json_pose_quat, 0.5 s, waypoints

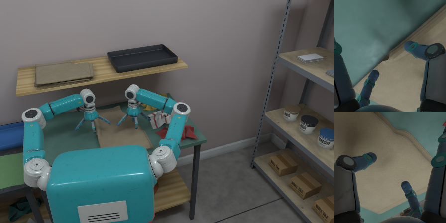R 504 -164 879, 0 0 -100, -99 -17 0, 59, tips 0 -36 124, 90 0 114, 0 36 124, -97 0 108. L 511 78 869, 0 -1 -100, 99 16 0, 59, tips 0 36 123, 96 0 109, 0 -36 123, -96 0 109. Base. Camera -863 -137 1858, 82 -13 -55, -16 -99 0
{"right": {"position": [0.504, -0.164, 0.879], "rotation": [0.002, -0.764, 0.645, 0.000], "gripper": 0.059, "thumb": [0.000, -0.036, 0.124], "index": [0.090, 0.000, 0.114], "middle": [0.000, 0.036, 0.124], "ring": [-0.097, 0.000, 0.108]}, "left": {"position": [0.511, 0.078, 0.869], "rotation": [0.003, 0.647, 0.763, -0.004], "gripper": 0.059, "thumb": [0.000, 0.036, 0.123], "index": [0.096, 0.000, 0.109], "middle": [0.000, -0.036, 0.123], "ring": [-0.096, 0.000, 0.109]}, "base": [0.000, 0.000, 0.000]}

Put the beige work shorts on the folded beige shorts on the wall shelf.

{"right": {"position": [0.474, -0.204, 0.879], "rotation": [0.003, -0.734, 0.679, 0.000], "index": [0.095, 0.000, 0.110], "middle": [0.000, 0.037, 0.124]}, "left": {"position": [0.504, 0.036, 0.869], "rotation": [0.004, 0.684, 0.730, -0.003], "index": [0.095, 0.000, 0.109], "middle": [0.000, -0.037, 0.123], "ring": [-0.095, 0.000, 0.109]}, "base": [0.011, -0.004, 0.083]}
